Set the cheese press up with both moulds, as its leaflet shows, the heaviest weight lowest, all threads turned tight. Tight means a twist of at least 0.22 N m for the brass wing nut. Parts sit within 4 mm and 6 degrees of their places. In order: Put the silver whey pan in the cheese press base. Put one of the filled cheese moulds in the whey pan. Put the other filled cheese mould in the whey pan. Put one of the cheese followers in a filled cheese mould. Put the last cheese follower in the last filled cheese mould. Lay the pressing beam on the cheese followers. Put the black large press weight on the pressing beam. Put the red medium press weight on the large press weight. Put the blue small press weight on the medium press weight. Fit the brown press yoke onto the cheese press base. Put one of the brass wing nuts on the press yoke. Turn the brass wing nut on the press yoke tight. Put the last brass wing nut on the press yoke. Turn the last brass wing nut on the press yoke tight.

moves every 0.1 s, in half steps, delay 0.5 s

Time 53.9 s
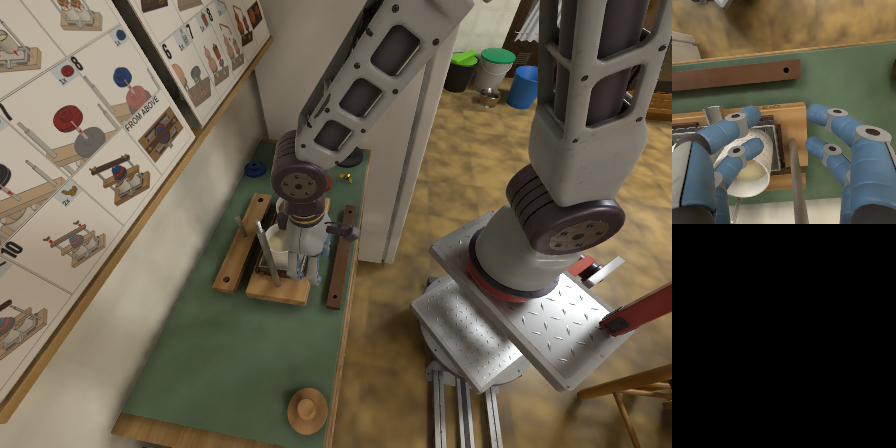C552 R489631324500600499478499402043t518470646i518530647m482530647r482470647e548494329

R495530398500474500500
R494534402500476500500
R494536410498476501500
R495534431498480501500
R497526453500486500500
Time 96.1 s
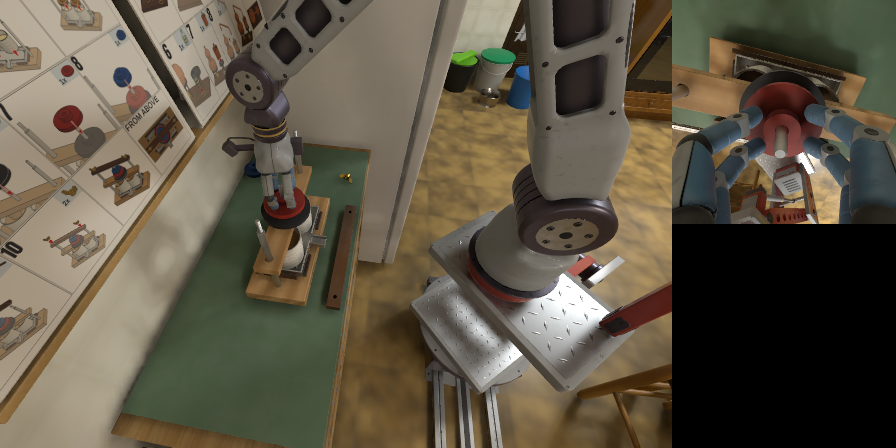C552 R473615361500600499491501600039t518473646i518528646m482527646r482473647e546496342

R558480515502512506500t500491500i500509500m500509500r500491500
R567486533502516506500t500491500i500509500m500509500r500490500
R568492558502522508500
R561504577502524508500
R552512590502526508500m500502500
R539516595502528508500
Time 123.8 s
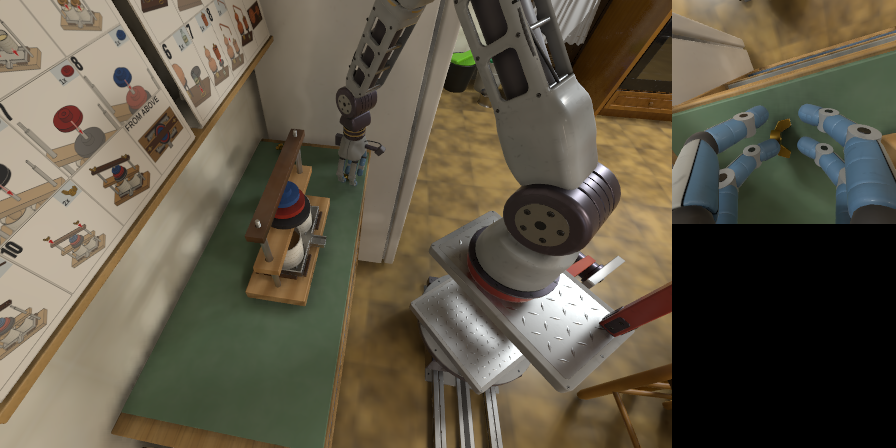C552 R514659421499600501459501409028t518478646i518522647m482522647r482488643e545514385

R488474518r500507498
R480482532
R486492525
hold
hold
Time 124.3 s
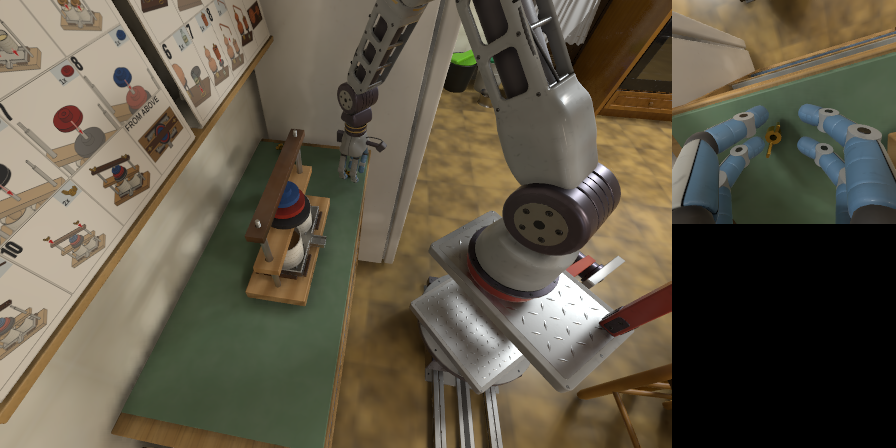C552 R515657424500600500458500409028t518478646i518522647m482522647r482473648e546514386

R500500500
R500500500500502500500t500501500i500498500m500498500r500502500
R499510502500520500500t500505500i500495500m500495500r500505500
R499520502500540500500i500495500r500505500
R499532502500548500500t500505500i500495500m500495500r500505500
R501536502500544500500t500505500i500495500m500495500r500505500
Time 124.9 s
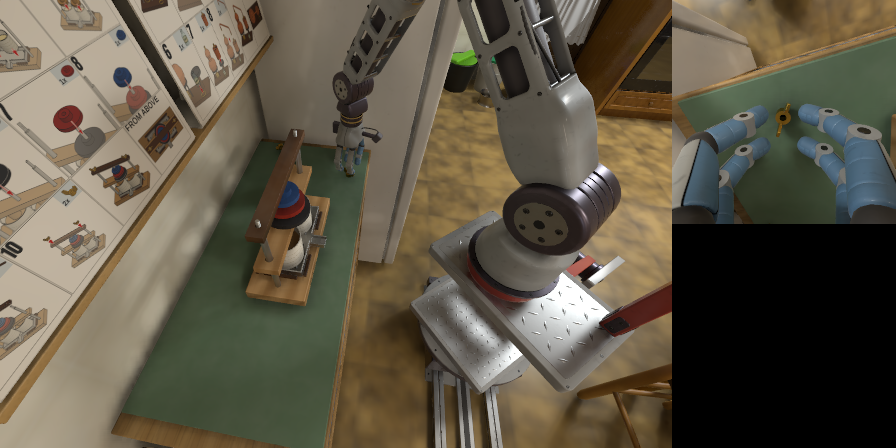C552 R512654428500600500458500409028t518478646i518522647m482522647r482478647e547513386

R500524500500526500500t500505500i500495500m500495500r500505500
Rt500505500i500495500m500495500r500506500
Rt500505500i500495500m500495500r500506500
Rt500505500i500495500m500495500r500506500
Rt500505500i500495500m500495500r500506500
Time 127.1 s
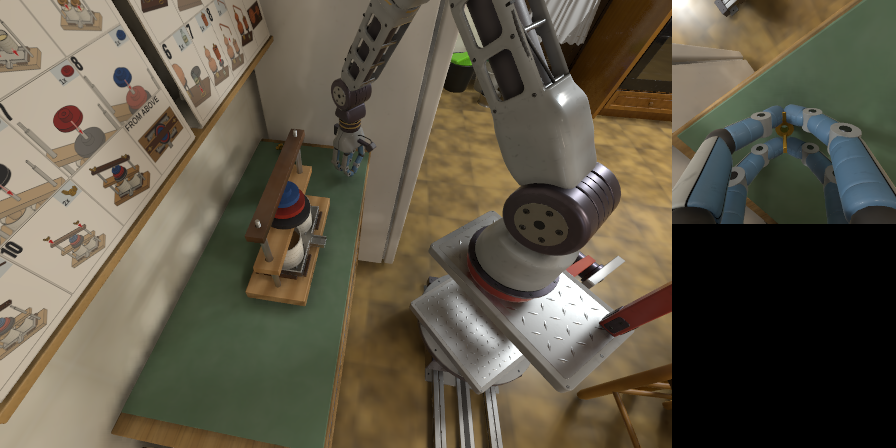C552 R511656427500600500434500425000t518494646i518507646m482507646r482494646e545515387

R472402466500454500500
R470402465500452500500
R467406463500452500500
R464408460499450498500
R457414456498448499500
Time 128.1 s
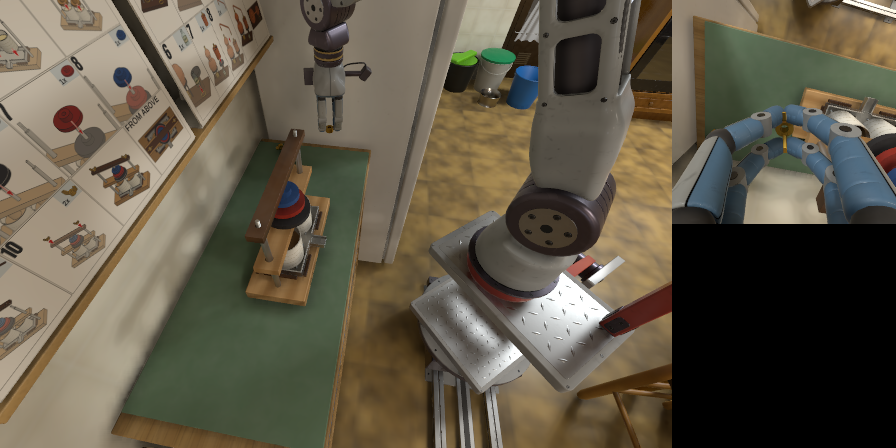C552 R497604409499600501513501401000t518494646i518507646m482507646r482494646e560493357

R476504482
R492502494498496501500
R500500500
hold
hold
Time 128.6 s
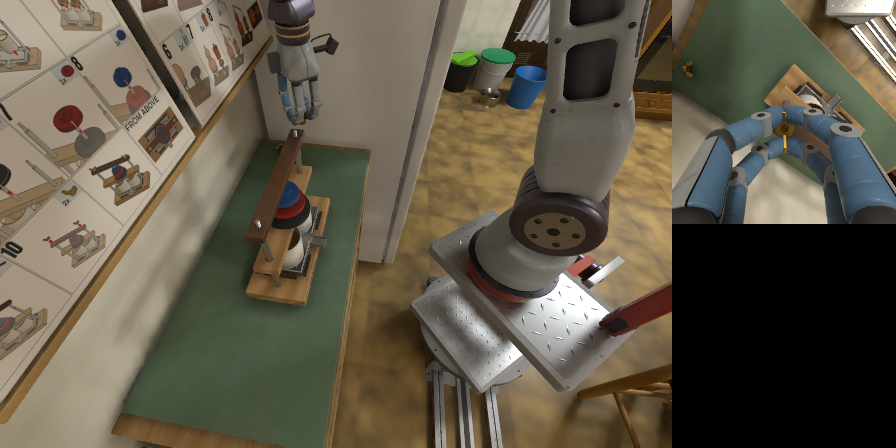C552 R482591395500600501555501417000t518494646i518507646m482507646r482494646e557493350

R498504501499500498500
R498508501498500494500
R498510499
R498510499
R499508498
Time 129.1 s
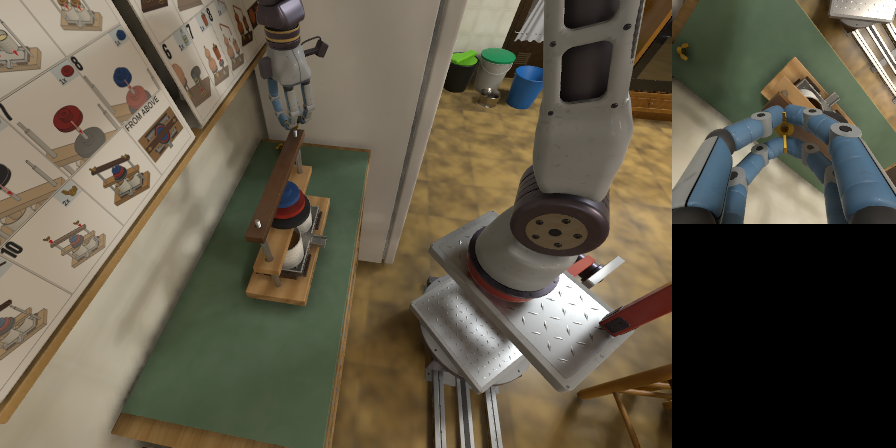C552 R479591393500600500560500420000t518494646i518507646m482507646r482494646e556493350

R504504499
R504502501
R501504504
R499504502
R496502501
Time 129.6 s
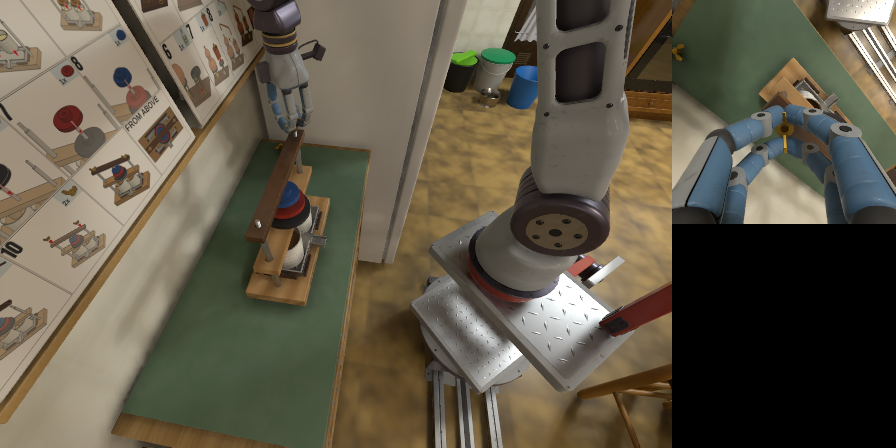C552 R478593392502600499560498420000t518494646i518507646m482507646r482494646e553494351

R498502499
hold
R499506498
R500508500
R500508500
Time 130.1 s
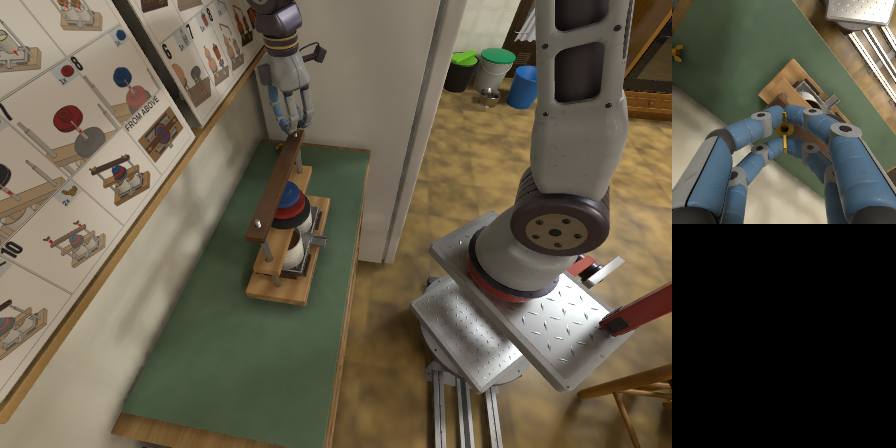C552 R478594393502600499560498420000t518494645i518507646m482507646r482494646e553494351

R500504500500502500500
R498502501500516500500
R498502501500530500500
R500502500500536500500
R500502500500538500500
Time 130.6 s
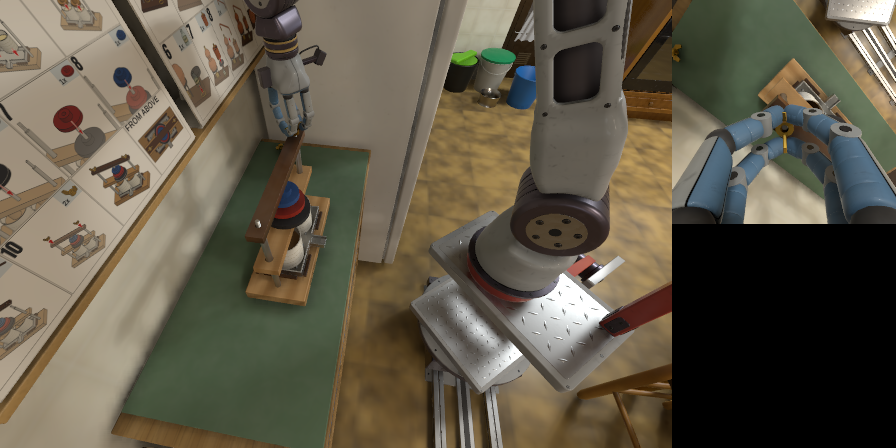C552 R478596393502600499560498420000t518494645i518507646m482507646r482494646e553495352

R500502500500538500500
R498502501500536500500
R498502501500522500500
hold
hold
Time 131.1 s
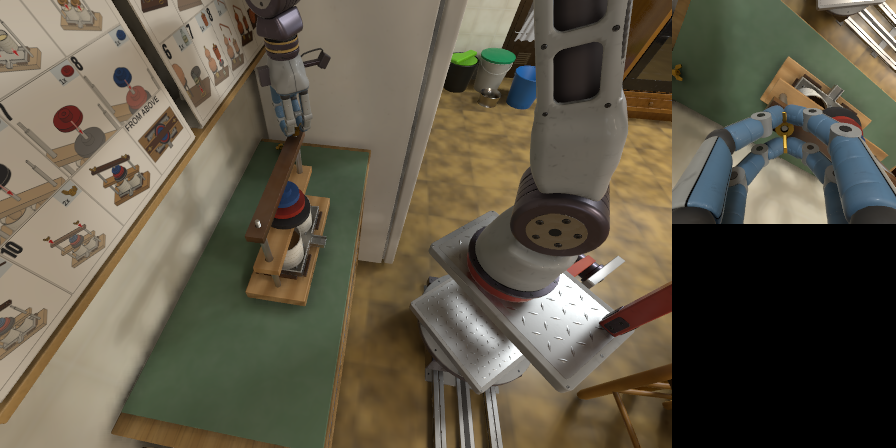C552 R479596393502600499542498409000t518494645i518507646m482507646r482494646e553495352

R500500500501500502500t500524484i500464474m500464475r500534476
R502498499503506503500t500509496i500486494m500486494r500513494
R502498499502542501500t500499500i500500501m500499500r500501500
R500498500500582500500i500501500m500501500r500500499
R500500500500604500500t500500499r500500499
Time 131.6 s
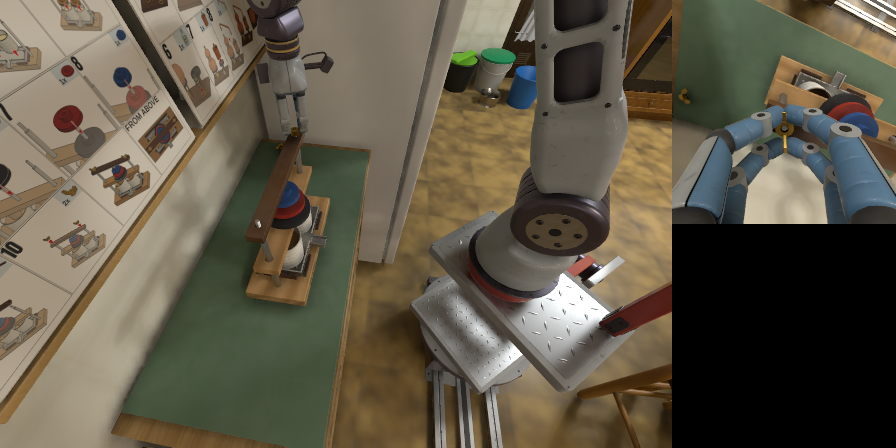C552 R479596393501600498523498403000t518494645i518507646m482507646r482494646e553495352

R500500500500610500500i500501499m500499499r500500499
R500500500499612498500t500499499i500503499m500501499r500498500
R500500500499612498500t500495500i500506500m500504499r500493500
R500500500500612500500t500494500m500505499
R500500500500612500500t501495500m500505499
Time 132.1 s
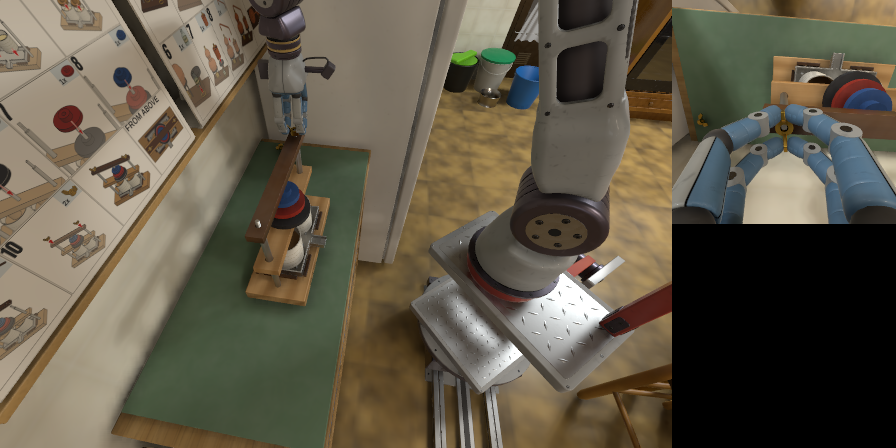C552 R479595393500600499482499402002t518491646i518509647m482510647r482492646e554494351

R500500500500612500500t501497500m500503500
R500500500500612500500t501498500
R500500500500612500500t500504499i500494498m500495499r500505499
R500500500499612498500t500511496i500485494m500485495r500514495
R500500500499612498500t500518493i500477489m500476490r500522490
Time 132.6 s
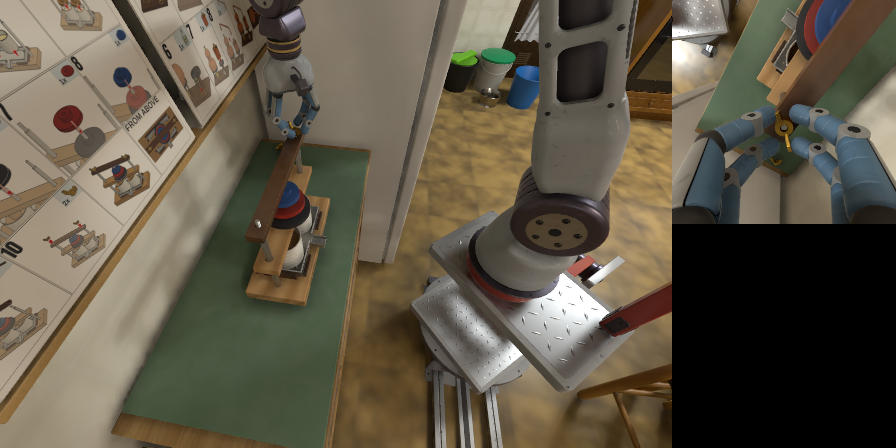C552 R479595393500600499406500466013t518485646i518514646m482516646r482487646e554494351

R500500500500612500500t500516493i500480490m500478490r500520490
R500498500500612500500t500508497i500491496m500489495r500509496
R500498500500612500500t500504499i500496498m500495498r500504498
R500498500500612500500t500501500i500499500m500498500r500501500
R500500500500612500500t499500500i500502501m500501500r500498500
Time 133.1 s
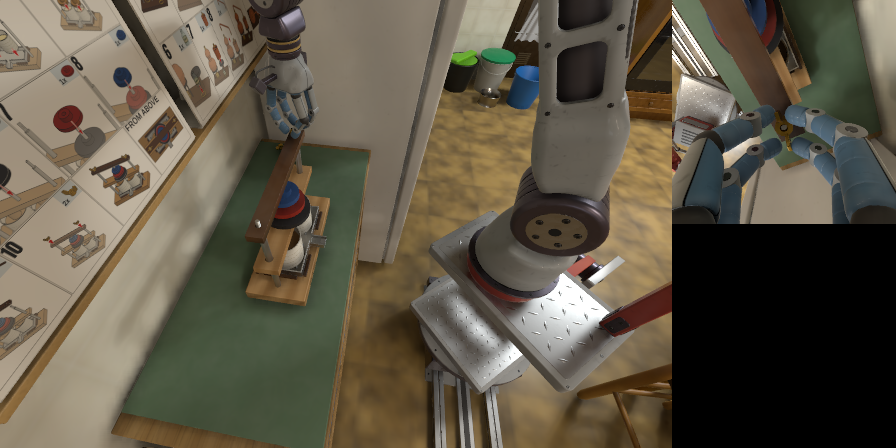C552 R479595393500600499424501564002t519488645i518506643m482512645r482493644e554494351

R500500500499612498500t500499500i500503501m500502500r500497501
R500500500499612498500t500498500i500504501m500503500r500496501
R500500500502612499500t500500501i500502502m501500501r500498502
R500500500502612499500i500502501r500498501
R500500500500610500500t500504499i500497500m500495499r500503500
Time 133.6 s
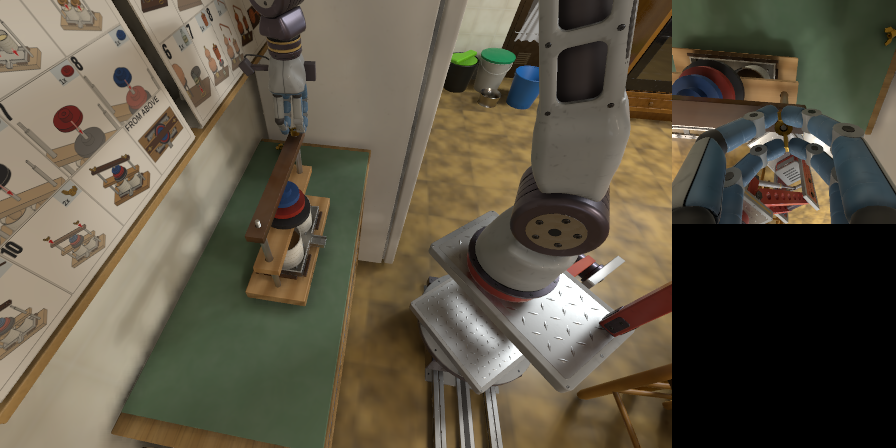C552 R479595393500600499518501598001t519488645i518505643m482511645r482494644e554494351

R500502500499608498500t500503499i500498500m500497499r500502500
R500500500499594498500i500499500r500501500
R498500501500572500500t500501500i500501501m500499500
R500500500500540500500r500499500
R500500500500514500500i500502501m500499500r500498501
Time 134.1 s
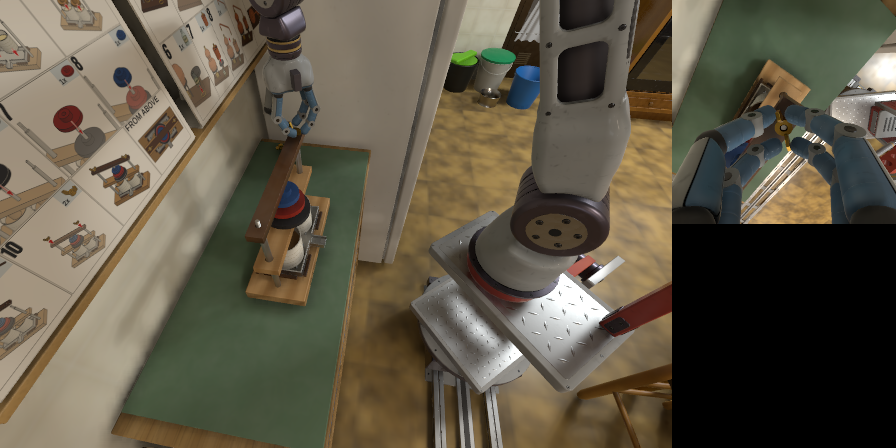C552 R479595393500600500594500534007t518486646i518509645m482514646r482490645e554494351

Rm500499500
Rm500499500
R500500500500494500500i500501500m499500500
R500490500500470500500t501500500r500499500
R500480500500442500500
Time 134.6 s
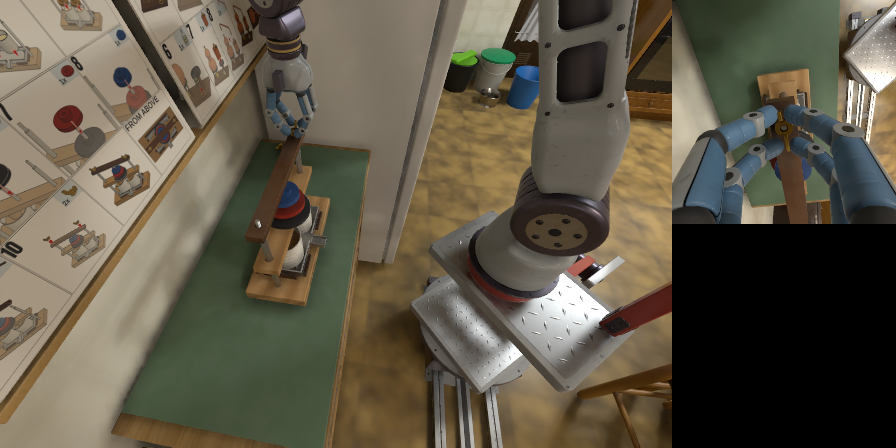C552 R479595393500600499596500471005t518487646i518508646m482513646r482491645e554494351

R499478498500416500500t500498501i500505501m500501501r500496501
R499482498500398500500i500505501m500502501r500495501
R500488500500390500500m500502500
R501496502500388500500t500499500r500498500
R500500500500388500500
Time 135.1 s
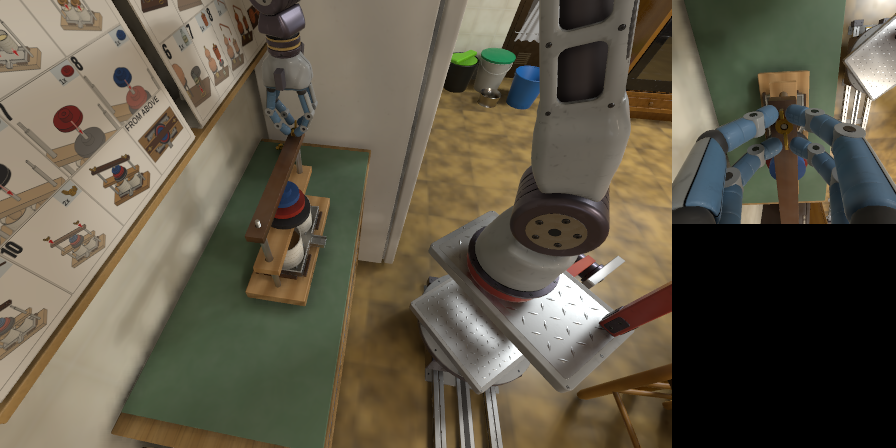C552 R479594393500600500599500486006t519487646i518509646m482513646r482490646e555494351

R500500500499388502500i500501500
R500500500498388501500
R500500500500390500500
R500500500500390500500
R500500500501388502500
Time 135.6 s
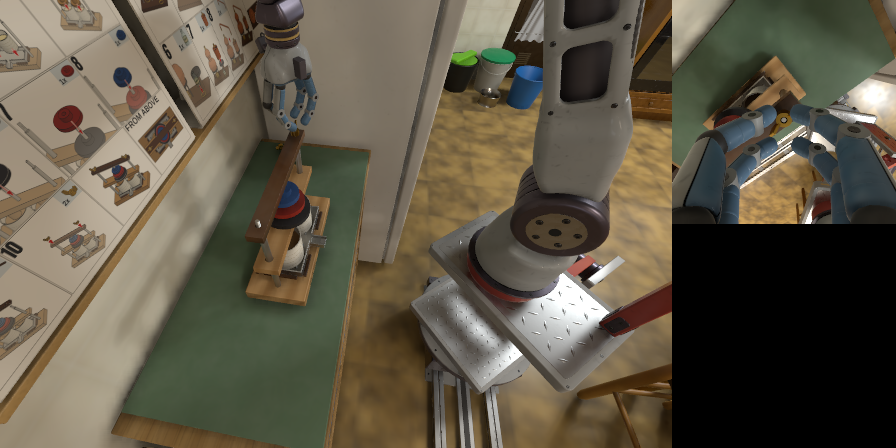C552 R479591393500600500568500574013t519485647i518514647m482515646r482485647e556493350

R500500500501388502500
R500500500500390500500
R500506500500394500500
R500512500500404500500
R500520500500430500500
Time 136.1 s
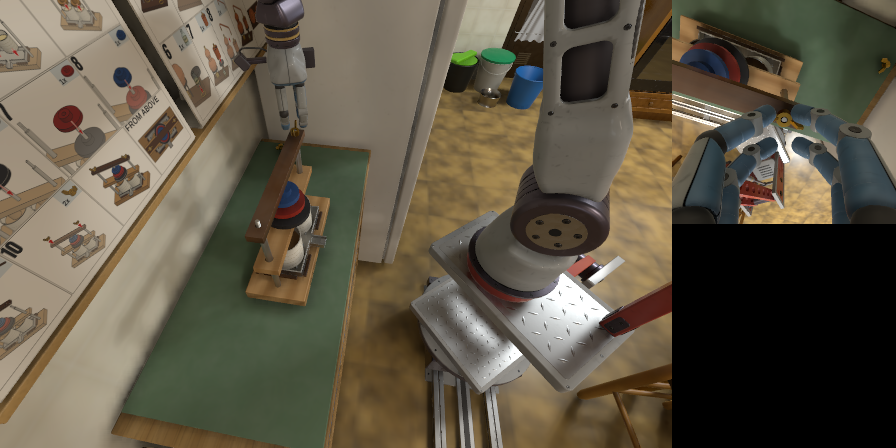C552 R479591393500600500471500596014t519485647i518515647m482515646r482485647e556493350

R500526500500466500500
R500518500500528500500
R500508500500582500500
R500502500500606500500
R500502500500612500500
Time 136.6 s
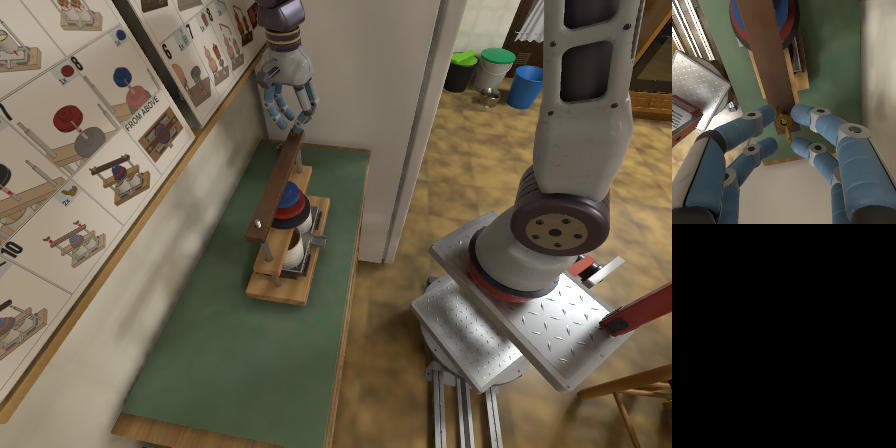C552 R479592392500600500405500531014t519485647i518515647m482515646r482485647e556493350

R500500500500614500500m500499500
R500500500499616498500
R500500500500616500500t500501499
R500502500500614500500m500498500
R500500500500614500500
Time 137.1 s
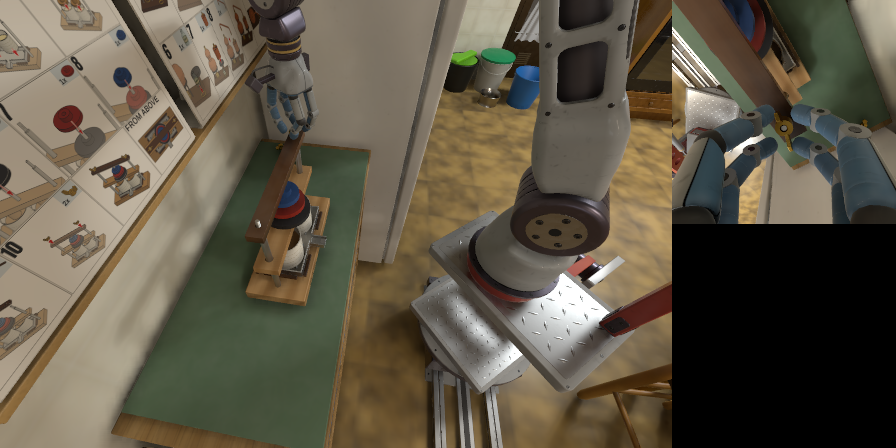C552 R479595392500600500433500574015t519484647i518515647m482516646r482485647e554494351

R500500500500616500500
R500500500500616500500t500502500m500498500
R500500500500614500500
R500500500499614498500m500497499
R500500500499612498500
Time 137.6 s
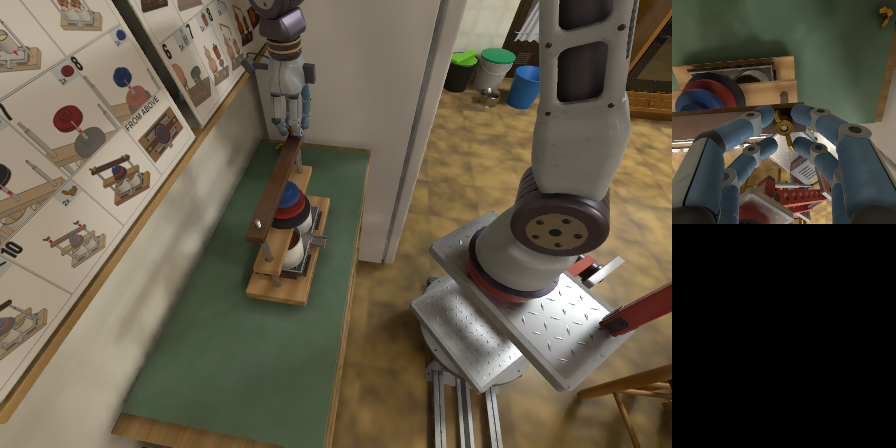C552 R479596392500600500533500594015t519484647i518515647m482516647r482485647e554494351

R500500500500596500500
R500500500500574500500
R500500500500542500500t499502499
hold
R500500500500502500500
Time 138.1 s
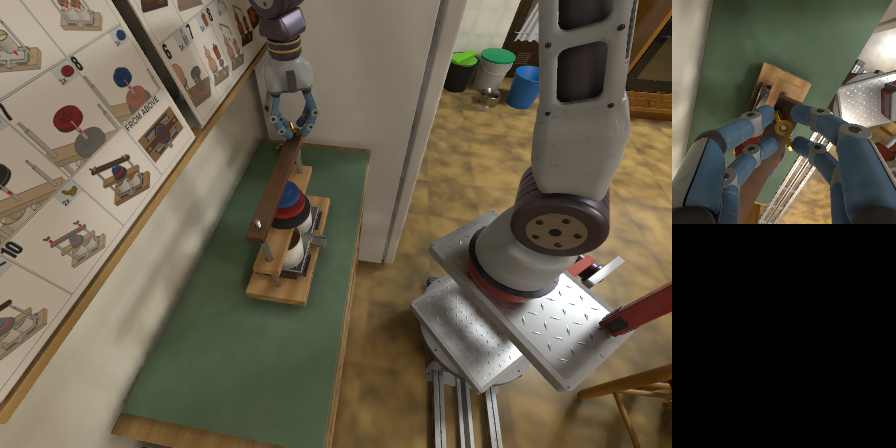C552 R479596392500600499599500516014t519485647i518515647m482515647r482485647e554494351

Rm500498499
R500498500500496500500
R500488500500470500500t501501500
R500478500500442500500
R500478500500416500500t501500500m500500499
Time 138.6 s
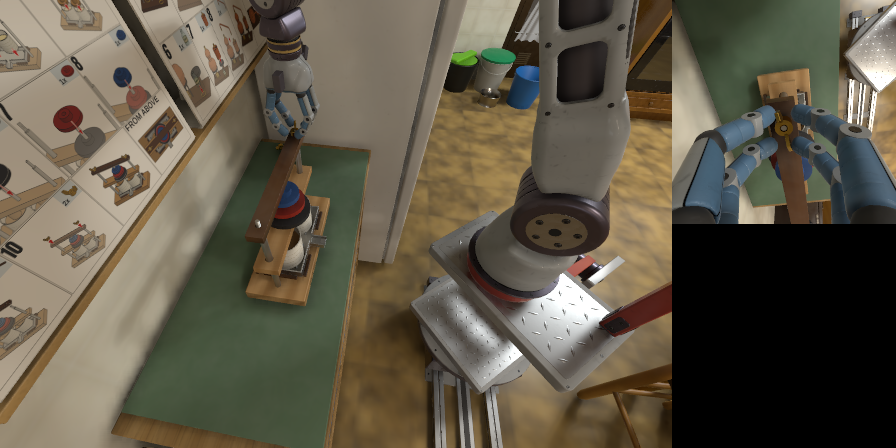C552 R479596392500600499596500471014t518485647i518515647m482515647r482485647e554494351

R500482500500398500500t500499500m500501500
R500488500501388502500m500502501
R500496500501384502500
R500500500500382500500
R500500500500382500500
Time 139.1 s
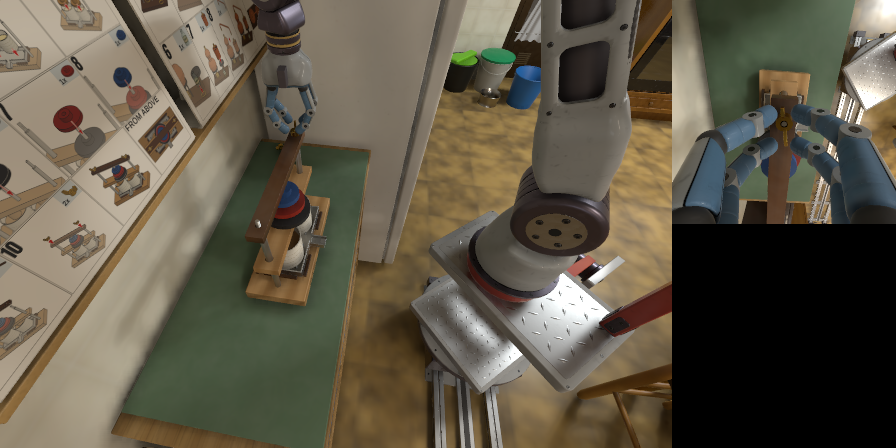C552 R479593392500600499600500500013t518486646i518515647m482513646r482485647e555494351

R500500500500384500500
R500500500500384500500
R500500500500382500500
R500500500498382501500
R500500500498384501500
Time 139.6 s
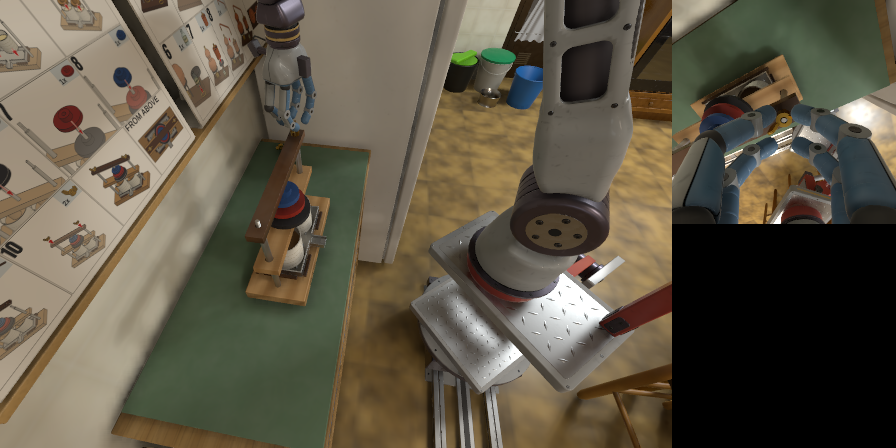C552 R479591393500600500548500588014t518485646i518515647m482515647r482485647e556493350

R500502500501384502500
R500506500501390502500
R500512500500402500500
R500520500500432500500
R500524500500468500500
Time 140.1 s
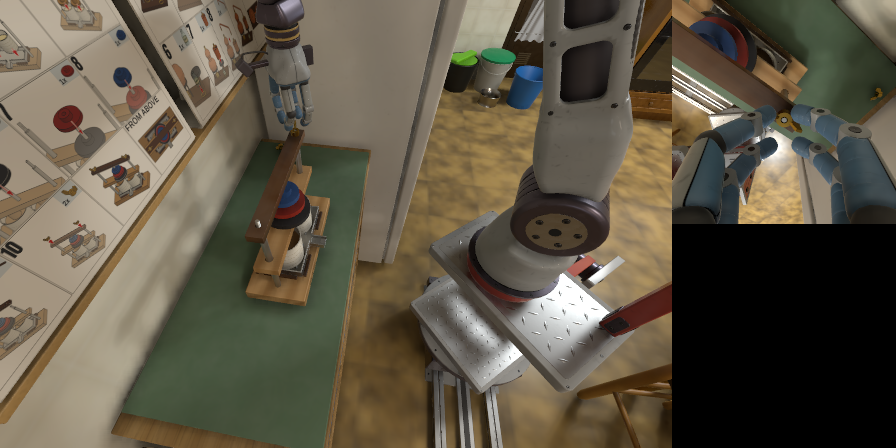C552 R479591392500600499444501583014t518485646i518515647m482515647r482485647e556493350

R500518500500528500500
R500508500500582500500
R500502500500610500500
R500502500499618498500
R500500500499618498500
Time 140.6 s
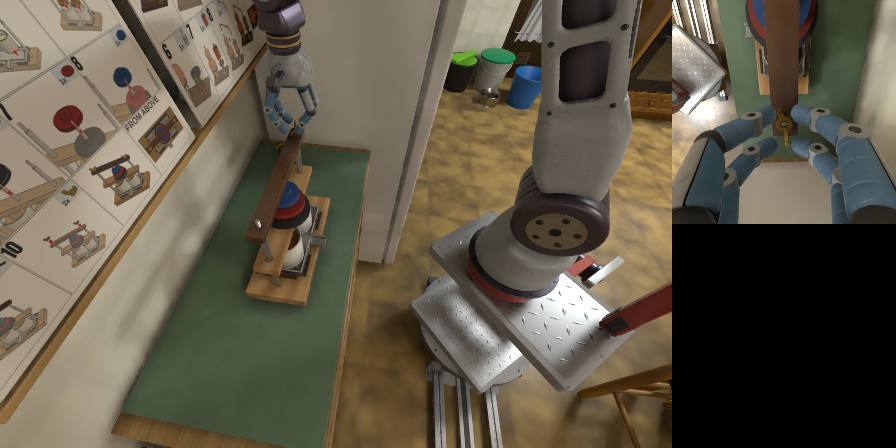C552 R479594392500600500401500515014t518485646i518515647m482515647r482485647e555494351

R500500500500618500500m500499500
R500500500500620500500m500498499
R500500500500620500500t500501500
R500500500500618500500
R500500500500618500500
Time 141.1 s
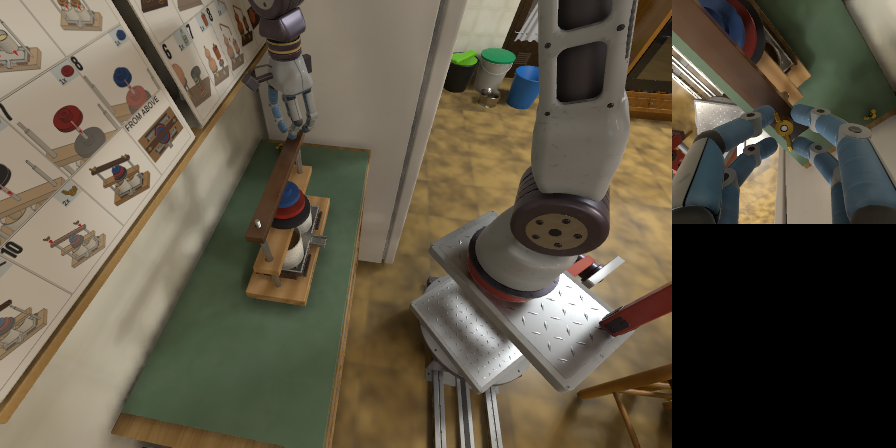C552 R479596392500600499444501583014t518485647i518515647m482516647r482485647e554494351

R500500500499618498500
R500500500499618498500
R500500500501618498500
R500500500502616499500m500497500
R500500500500600500500
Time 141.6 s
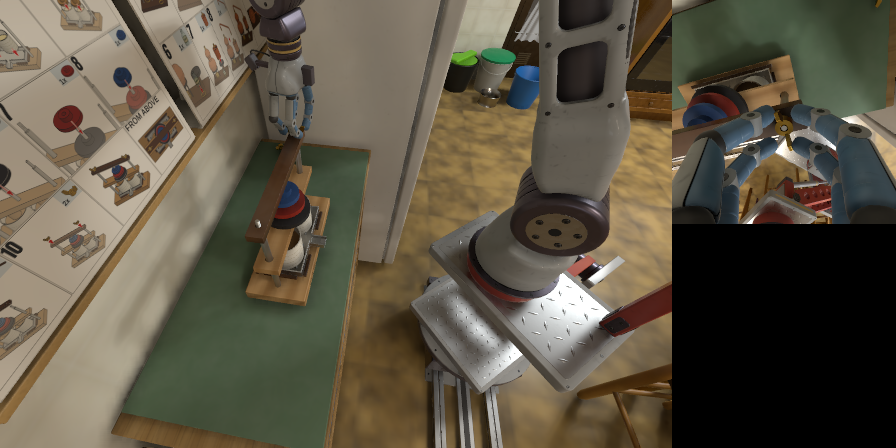C552 R479596392499600499549501587014t518484647i518515647m482516647r482485647e554494351

R500500500500576500500t500502500
R500502500500542500500m500498499
R500500500500516500500
R500500500
Rt501501499
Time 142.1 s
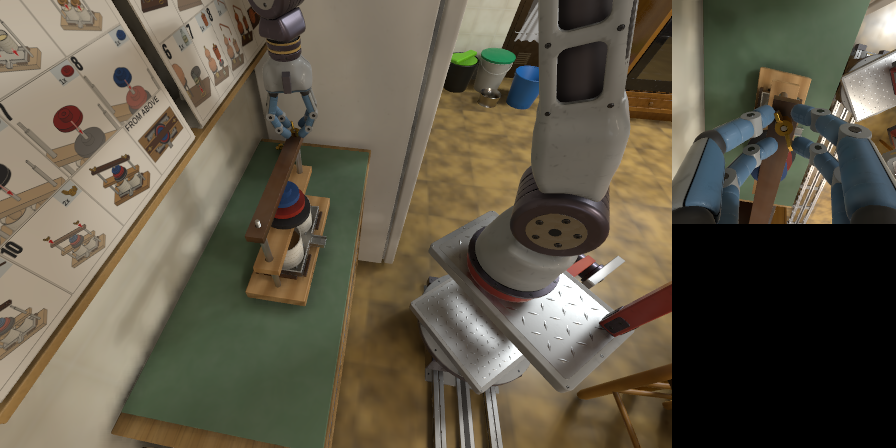C552 R479596392500600500600500497014t518484647i518515647m482515647r482485647e554494351

R500498500500494500500
R500490500500470500500
R500480500500442500500
R500476500500416500500t499500500m500501500
R500480500500396500500t499499500
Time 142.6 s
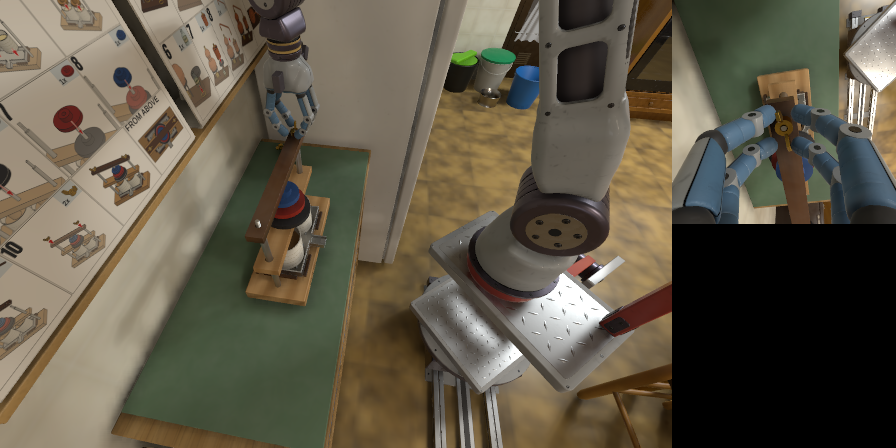C552 R479596392500600500595500470014t518485647i518515647m482515647r482485647e554494351

R500490500500388500500
R498496501500386500500
R500500500500384500500
R500500500498382501500
R500500500498384501500
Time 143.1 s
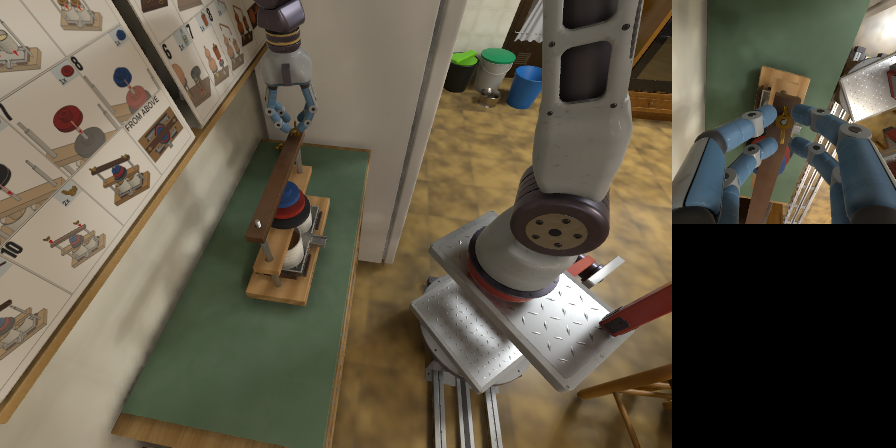C552 R479592392500600500598500520013t519486646i518515647m482514646r482485647e555493350

R500500500501384502500
R500500500501384502500
R500500500500384500500
R500500500500384500500
R500500500500384500500
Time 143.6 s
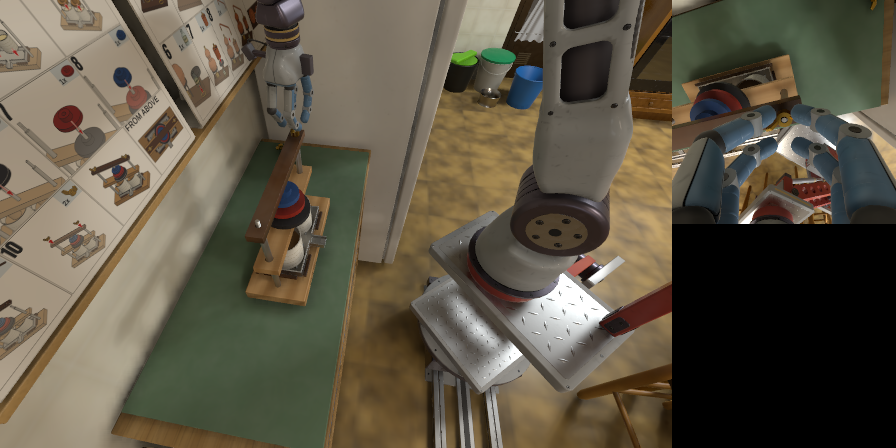C552 R479591392500600499529501596014t518485646i518515647m482515646r482485647e555493350

R500506500500390500500
R500512500500402500500
R500520500500432500500
R500526500500468500500
R500520500500528500500
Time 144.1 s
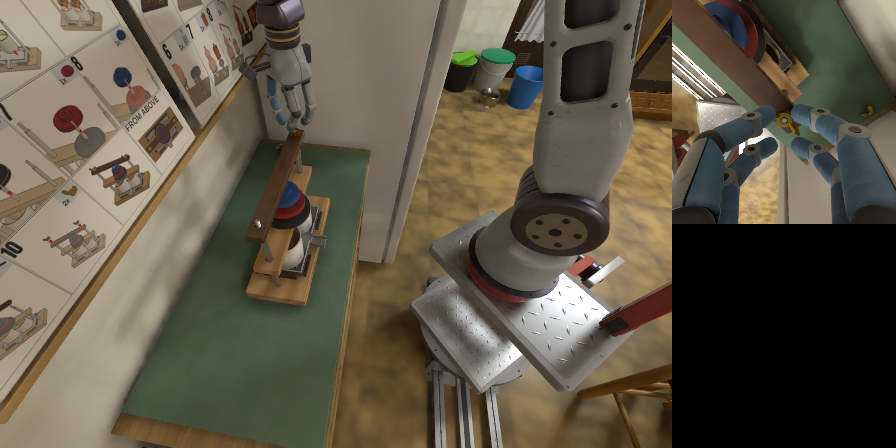C552 R479591392500600500429500570014t518485646i518515647m482515646r482485647e556493350

R500508500500582500500
R500502500500610500500
R500500500500618500500
R500500500500618500500t500501500
R500500500500618500500m500499500
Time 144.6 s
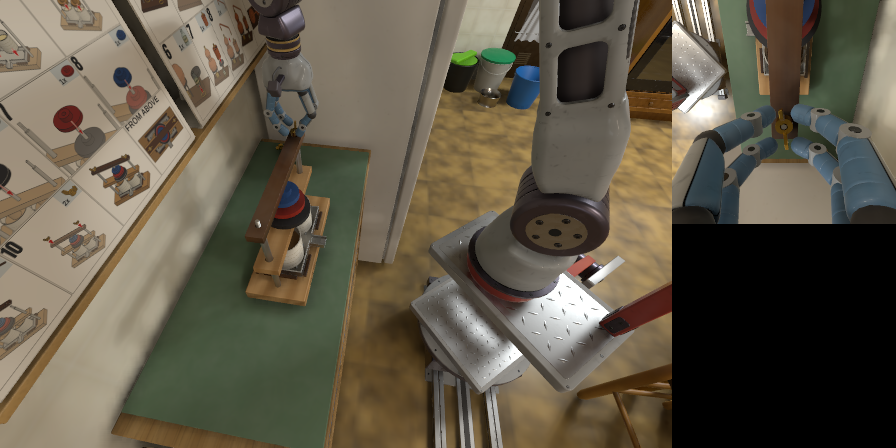C552 R479595392500600500402500518014t518485646i518515647m482515646r482485647e554494351

R500500500500618500500
R500500500500618500500
R500500500500618500500
R500500500500618500500t501501500m500498500
R500500500500618500500
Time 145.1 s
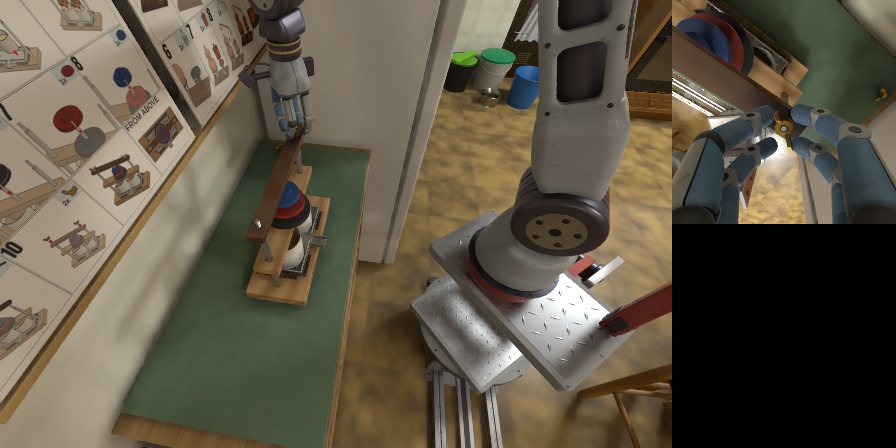C552 R479596392500600500465500594015t518484647i518515647m482516646r482485647e554494351

R500500500499618498500t501502500
R500500500499618498500t500502500
R500502500500614500500
R500500500500598500500
R500500500500576500500
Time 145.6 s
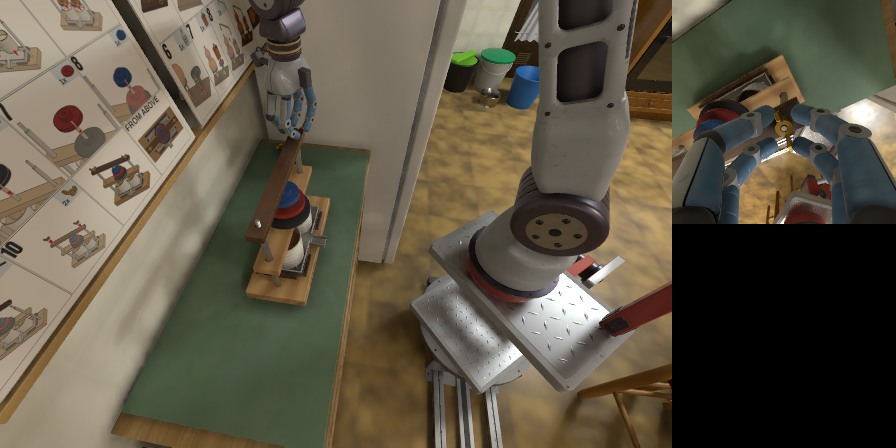C552 R479596392500600500568500574015t519484647i518515647m482516647r482485647e554494351

R500500500500544500500m500498499
hold
Rt500501499
hold
R500498500500496500500
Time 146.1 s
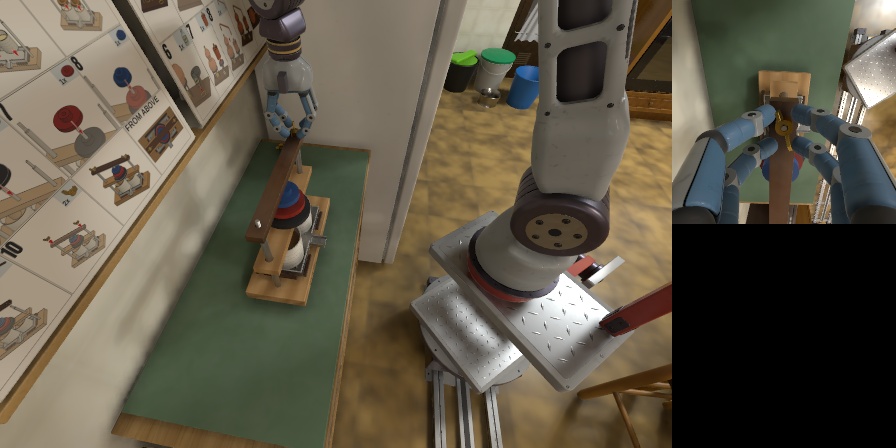C552 R479596392500600499599500483014t519485647i518515647m482515647r482485647e554494351

R500490500500472500500t499501499
R500480500500442500500
R500478500500414500500t500499500m500501500
R500480500500396500500
R500488500500388500500
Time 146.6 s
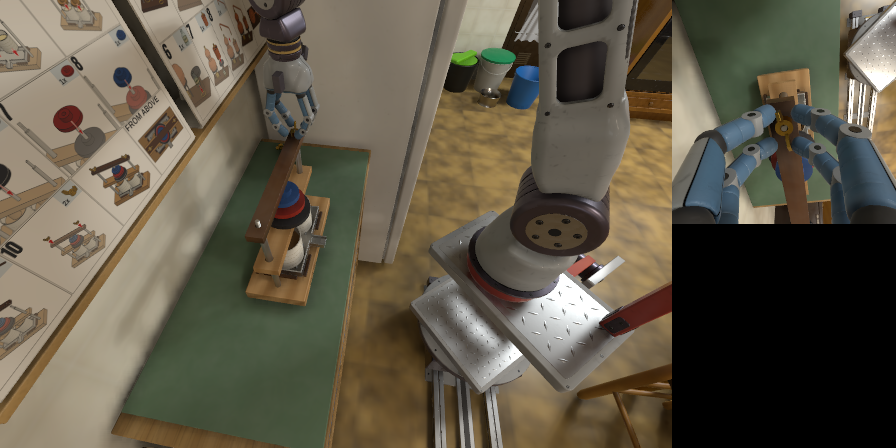C552 R479596392500600499596500471014t519485647i518515647m482515647r482485647e554494351

R500496500501384502500
R500500500501384502500
R500500500500384500500
R500500500500382500500
R500500500500382500500
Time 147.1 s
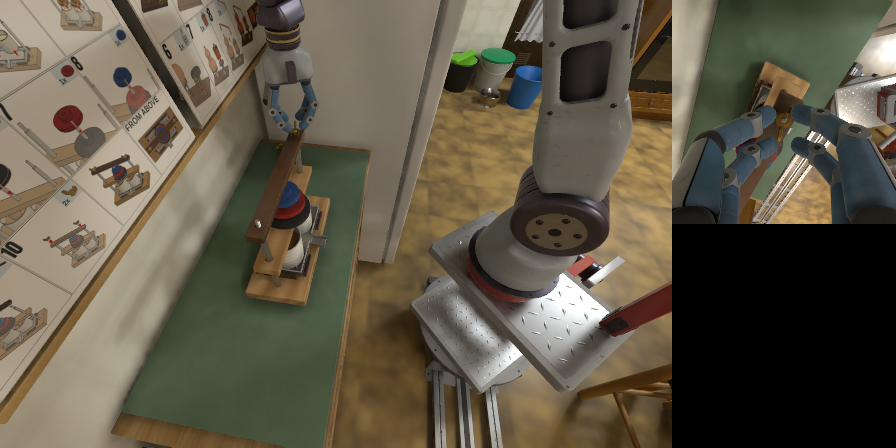C552 R479591392500600499592500540014t518485646i518515647m482515646r482485647e555493350

R500500500500382500500
R500500500500382500500
R500500500498384501500
R500502500498384501500
R500506500500390500500
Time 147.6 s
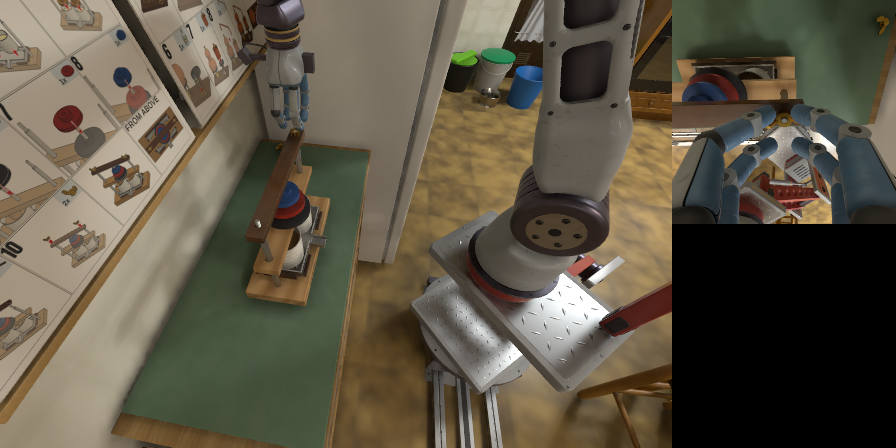C552 R479591392500600500506500600014t519485646i518515647m482515646r482485647e556493350

R500512500501404502500
R500520500500432500500
R500524500500466500500
R500518500500528500500
R500508500500584500500
